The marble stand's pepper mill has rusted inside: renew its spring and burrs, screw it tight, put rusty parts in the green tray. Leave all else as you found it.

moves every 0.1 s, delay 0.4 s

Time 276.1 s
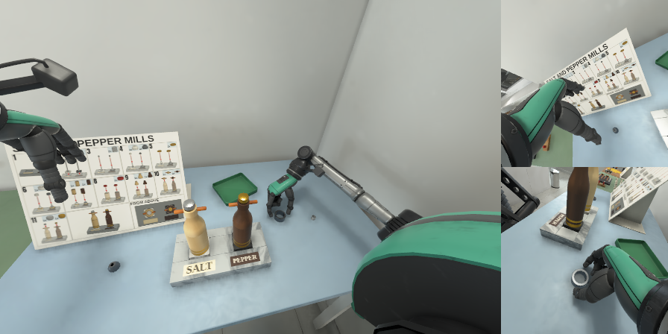C536 R531617341508593463402500480032t515514625i515579626m506543574r490540564l479539558e589577294 L418551306500600501548501412096t515512623i521394624m504394625r487393622l472396602e384543224 E471531

R500491500
hold
hold
hold
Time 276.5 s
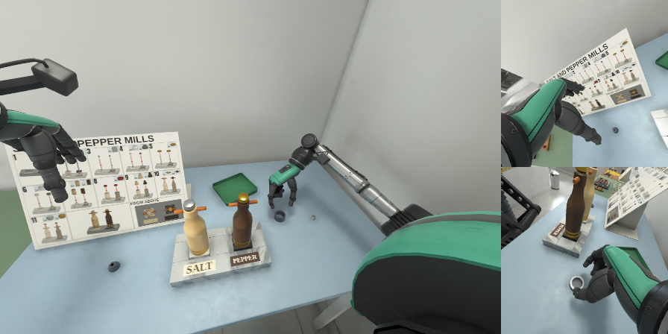C536 R531606341508593463402500480032t515514625i515579626m506543574r490540566l479539560e590574295 L418551306500600501548501412096t515512623i521394624m504394625r487393622l472396602e384543224 E471531

E513503
E539507
E575513
E608519
E631523
E637524
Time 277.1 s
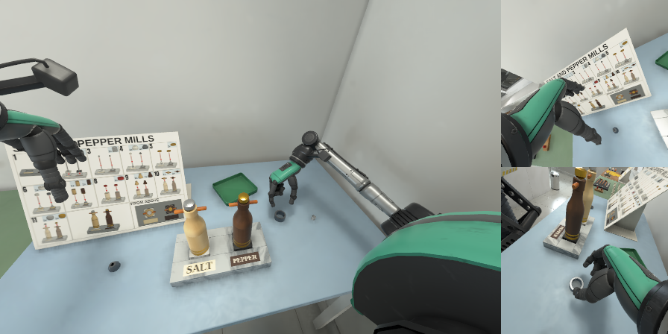C536 R531605341508593463402500481032t515514625i515579626m506543574r490540566l479539560e591574295 L419551306500600501547501412096t515512623i521394624m504394625r487393622l472396602e384543225 E472532

E627522
E600517
E563511
hold
